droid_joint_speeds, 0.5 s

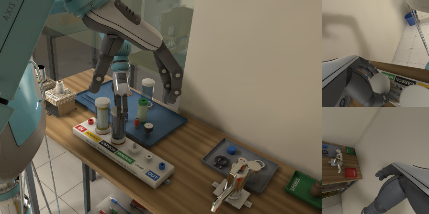R joints 98 55 -43 110 79 -115 45, 418 -302 544, 0 0 -100, 100 -1 0, 96, tips 15 -12 123, 21 106 124, 4 106 125. L joints 95 64 -119 119 95 -32 -28, 364 199 172, 0 0 -100, -29 96 0, 50, tips 16 -15 124, 24 -80 125, 6 -80 125. Torso joints 450. Base. Camera 425 -706 771, 8 84 -53, 99 -3 10

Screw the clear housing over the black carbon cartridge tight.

[0.00, 0.00, 0.00, 0.00, 0.00, 0.00, 0.00, 0.00, 0.000, 0.000, 0.000, 0.000, 0.000, 0.000, 0.000, 0.000, 0.000, -0.27, -0.46, 0.43, -0.68, 0.83, -1.15, -2.03, 0.65, 0.002, -0.044, -0.014, -0.002, 0.024, -0.003, 0.000, 0.023, -0.005, 0.000, 0.000, 0.000, 0.000]
